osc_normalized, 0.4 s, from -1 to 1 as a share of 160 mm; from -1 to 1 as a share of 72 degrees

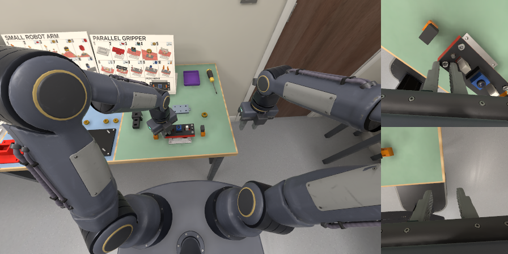R 337 -249 172, 0 0 -100, 0 -100 0, 40. L 382 79 79, 0 0 -100, 60 -80 0, 16. Base. Head -4 58. Camera 40 -6 671, 53 -4 -85, -7 -100 0

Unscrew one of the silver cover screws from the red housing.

[-0.001, 0.002, 0.001, 0.000, 0.000, 0.000, 0.27, -0.006, 0.032, 0.001, 0.000, 0.000, -0.689, 0.71, 0.000, 0.000, 0.000, 0.000, 0.000]
